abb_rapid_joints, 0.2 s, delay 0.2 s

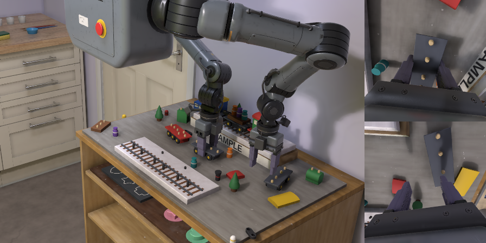R joints 80 44 -125 107 -51 -18 -45, 367 -252 77, 0 0 -100, 23 -97 0, 64. L joints 67 4 -116 84 -61 -20 86, 345 -10 35, -1 0 -100, 99 11 0, 50. Torso joints 760. Base. Camera -706 -1137 871, 58 70 -43, 78 -62 4
T_ROB_R: MoveAbsJ [79.8,44.4,-124.5,106.7,-51.3,-18.2,-45.1], vmax, fine, tool0;
T_ROB_R: g_MoveTo 64.0;
T_ROB_L: MoveAbsJ [67.1,3.9,-115.6,84.1,-60.8,-19.8,86.4], vmax, fine, tool0;
T_ROB_L: g_MoveTo 49.7;
Set_torso [759.8];
Set_base [0.0,0.0,0.0];

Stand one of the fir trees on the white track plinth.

T_ROB_R: MoveAbsJ [81.3,47.7,-125.1,118.2,-54.5,-23.7,-39.4], vmax, fine, tool0;
T_ROB_R: g_MoveTo 48.0;
T_ROB_L: MoveAbsJ [70.6,6.3,-114.1,92.6,-64.6,-20.1,92.1], vmax, fine, tool0;
T_ROB_L: g_MoveTo 44.8;
